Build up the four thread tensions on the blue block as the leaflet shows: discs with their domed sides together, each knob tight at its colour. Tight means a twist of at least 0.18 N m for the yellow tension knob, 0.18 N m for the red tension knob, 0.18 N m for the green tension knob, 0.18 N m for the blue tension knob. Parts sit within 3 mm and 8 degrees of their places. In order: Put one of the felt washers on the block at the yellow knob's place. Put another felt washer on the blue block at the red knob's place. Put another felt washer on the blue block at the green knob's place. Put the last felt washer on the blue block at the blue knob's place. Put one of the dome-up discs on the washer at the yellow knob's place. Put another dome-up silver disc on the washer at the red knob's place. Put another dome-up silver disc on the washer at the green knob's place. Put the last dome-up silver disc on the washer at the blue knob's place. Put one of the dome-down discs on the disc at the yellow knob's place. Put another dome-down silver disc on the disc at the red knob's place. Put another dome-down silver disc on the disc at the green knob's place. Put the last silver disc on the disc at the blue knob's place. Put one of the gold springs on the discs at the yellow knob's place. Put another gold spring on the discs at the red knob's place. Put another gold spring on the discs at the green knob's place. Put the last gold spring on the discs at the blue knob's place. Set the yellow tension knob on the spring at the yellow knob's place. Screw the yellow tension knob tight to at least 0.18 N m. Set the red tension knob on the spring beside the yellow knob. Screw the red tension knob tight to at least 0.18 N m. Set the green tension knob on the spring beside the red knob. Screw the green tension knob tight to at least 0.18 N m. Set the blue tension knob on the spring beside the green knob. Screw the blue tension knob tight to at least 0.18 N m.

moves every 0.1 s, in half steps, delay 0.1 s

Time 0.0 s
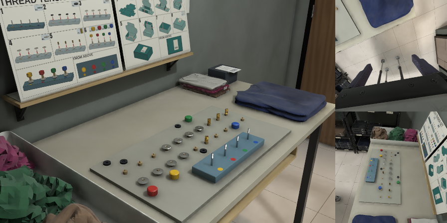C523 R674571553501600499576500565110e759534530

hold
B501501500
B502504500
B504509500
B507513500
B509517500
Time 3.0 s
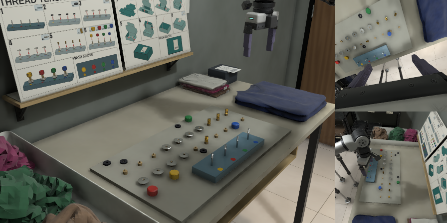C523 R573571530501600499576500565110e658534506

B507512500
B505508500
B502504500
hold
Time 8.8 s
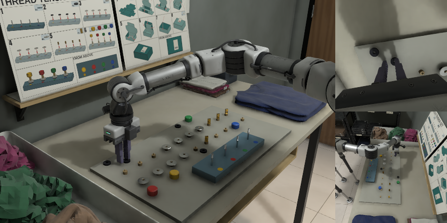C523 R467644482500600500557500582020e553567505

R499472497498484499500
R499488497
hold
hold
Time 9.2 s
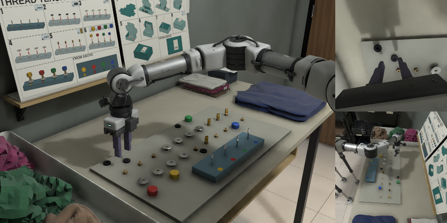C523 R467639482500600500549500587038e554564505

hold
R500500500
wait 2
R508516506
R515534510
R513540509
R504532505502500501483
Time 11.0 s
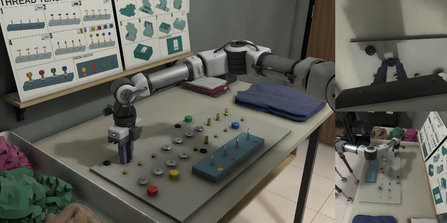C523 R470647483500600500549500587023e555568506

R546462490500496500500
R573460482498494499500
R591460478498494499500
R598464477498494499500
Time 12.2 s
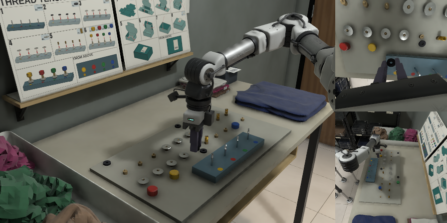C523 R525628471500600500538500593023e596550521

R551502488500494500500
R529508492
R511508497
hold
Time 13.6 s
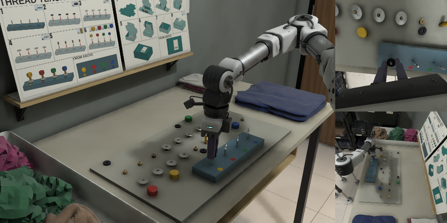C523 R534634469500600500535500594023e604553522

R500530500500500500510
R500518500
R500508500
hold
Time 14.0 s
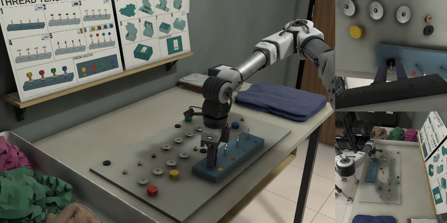C523 R535640469500600500535500594023e603555522

hold
hold
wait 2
R497486501500502500500
R490474502500504500500
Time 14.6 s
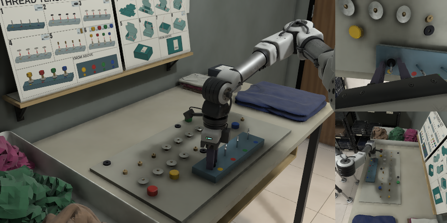C523 R534640469500600500535500594033e603555522

R461478505500506500500
R427488509500508500505
R405494513500510500500
R395496515500510500500
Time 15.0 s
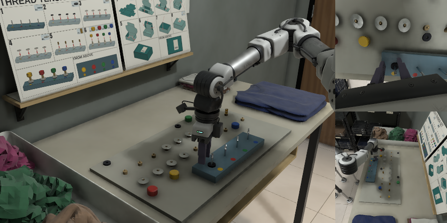C523 R523636470500600500540500592033e593554521

R391498515500510500500
R391500515499510502500
R391500515499508502500
R390500517502508501500
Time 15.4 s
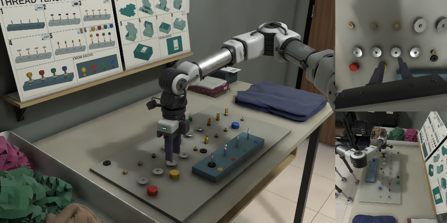C523 R500636474500600499547500588038e575557517

R391502515502510501500
R392504516499510502500
R392504516499510502500
R394506517502510501500
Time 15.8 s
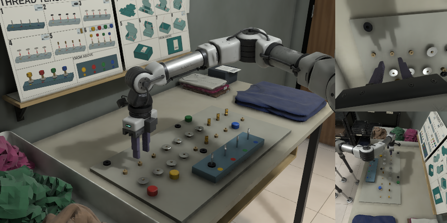C523 R476636477501600499553500585038e557561508

R407508514502510501500
R424508512501508503500
R448508509501506503500
R468508506
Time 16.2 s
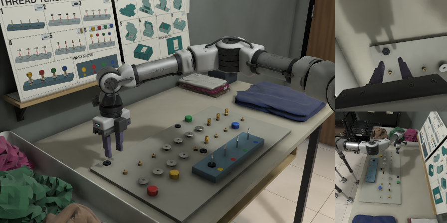C523 R459638479501600499558500582038e546564499

R485506503502502501500
hold
hold
hold
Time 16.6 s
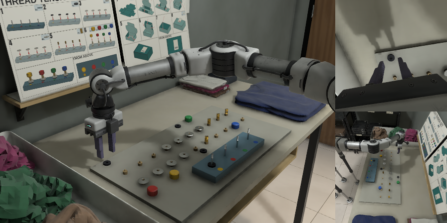C523 R455639480500600500560500580038e543566496

R500512500
R500524500
R500532500
R498530499
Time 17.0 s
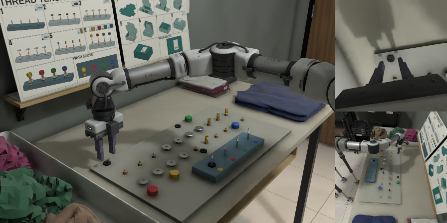C523 R455642480500600500559500580038e543568496

R499522497
R500514500500500500482
R502508501
R500504500
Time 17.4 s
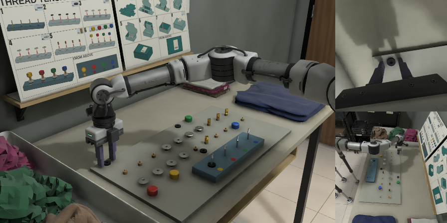C523 R455646480500600500559500580038e542570495

R500502500
hold
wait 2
R500500500500500500496
hold
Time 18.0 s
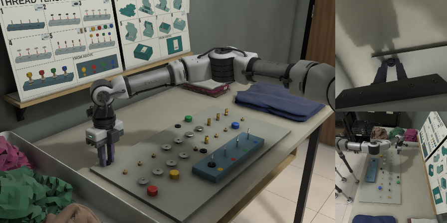C523 R455647480500600500559500580023e542570495

hold
R509490500500498500500
R522478500500496500500
R553472503500494500500
R582472502500492500500
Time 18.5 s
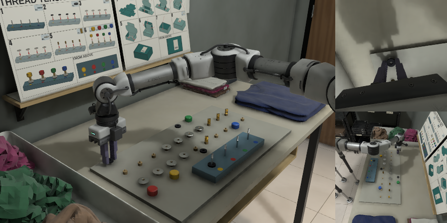C523 R458644480500600500558500582023e545568497

R597472504498492499500
R603472502498492499500
R605474503499492497500
R607476502501492498500
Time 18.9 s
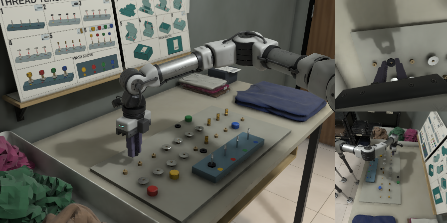C523 R479638481499600500553500585023e561562510

R607478502501490498500
R606478504498490499500
R606480504498492499500
R607480502501492498500e596486523
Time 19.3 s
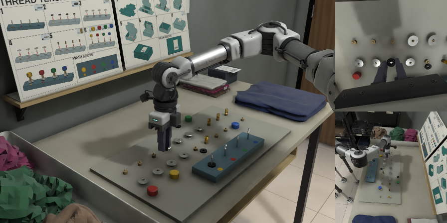C523 R502633481499600500547501588023e581556518

R609480503501492498500e598484515
R607482502499492497500
R607486502499492497500
R605488503499490497500
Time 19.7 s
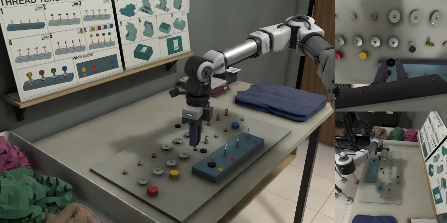C523 R528628482500600500541500591023e608551522

R591492503500492500500
R575496503500492500500
R551502502
R529508501499496497500
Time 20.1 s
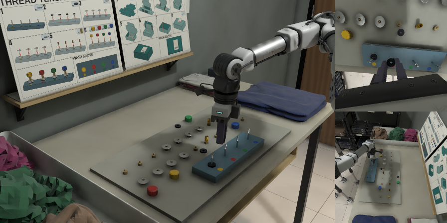C523 R544627482499600500536500593023e623549520

R513506500
hold
R500500500
hold
hold
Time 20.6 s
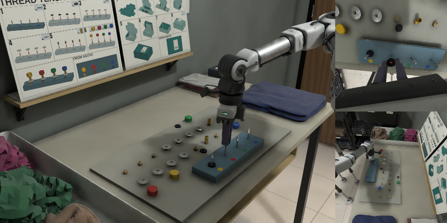C523 R546628482500600500535500594023e626549520

R500504500
R500508500
R499514502
R499520502
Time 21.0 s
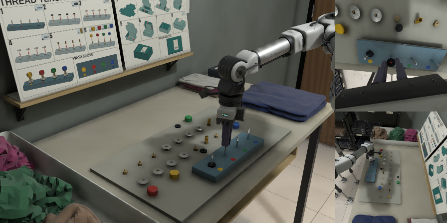C523 R546629482500600500535500594023e626549520

R500532500
R500542500
R500540500
R500530500500500500510
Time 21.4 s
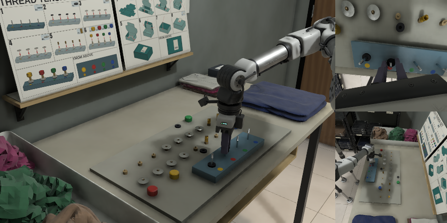C523 R546637482500600500535500594023e625553521

R500516500
R500508500
hold
hold
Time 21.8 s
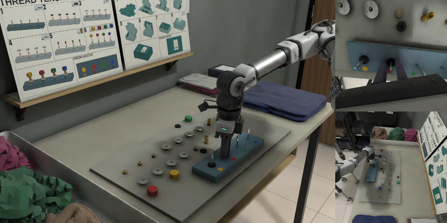C523 R546640482500600500535500594033e624555521

hold
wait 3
R496484503500502500500
R493472510
R473476533500504500500
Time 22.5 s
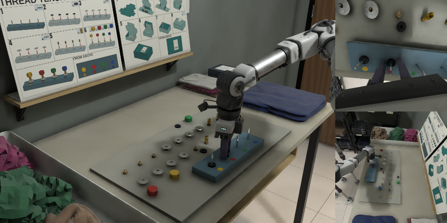C523 R546639483500600500535500594033e624555521

R451488560500506500505
R441500569500508500500
R447508563500508500500
R461512545
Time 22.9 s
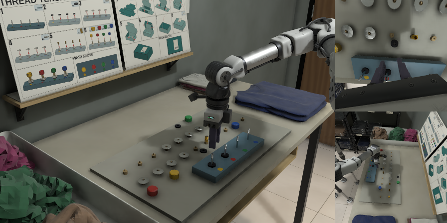C523 R537636493500600500539500592033e620554522

R477514526502502501500
R492510511
hold
R500500500
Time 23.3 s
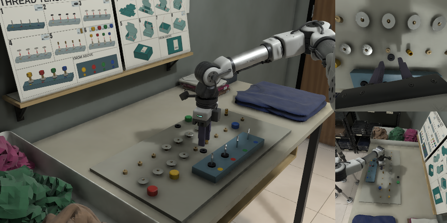C523 R531638500500600500541500591038e616556522

hold
R500502500
R500512500
R498524499
R498530499
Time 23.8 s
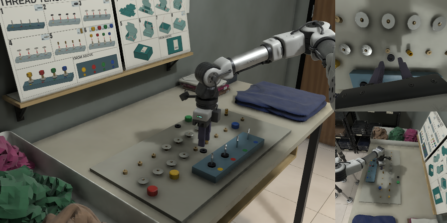C523 R531640500500600500541500591038e616556522

R500530500
R500524500
R500516500500500500483
R500508500
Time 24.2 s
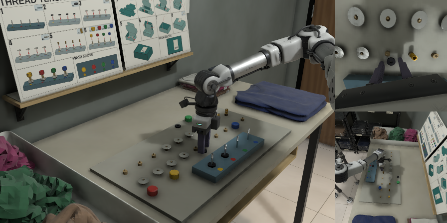C523 R531646500500600500541500591038e615560523

hold
hold
R500500500
hold
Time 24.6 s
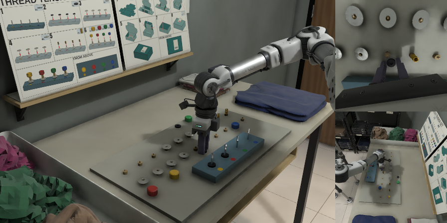C523 R531647500500600500541500591023e614560523

R500500500500500500496
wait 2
R503484499500502500500
R507464499
R529444497500504500500
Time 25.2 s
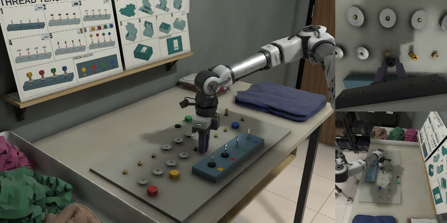C523 R531644500500600500542500591023e615559523

R554432492500506500500e561464487
R575434490500508500500
R585446488498508499500
R581464488498508499500
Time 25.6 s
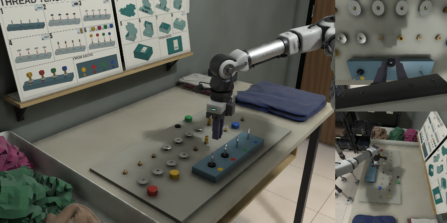C523 R544631498500600500546500589023e627552520

R569480489500506500500
R547498493500504500500
R524510497
R510510498
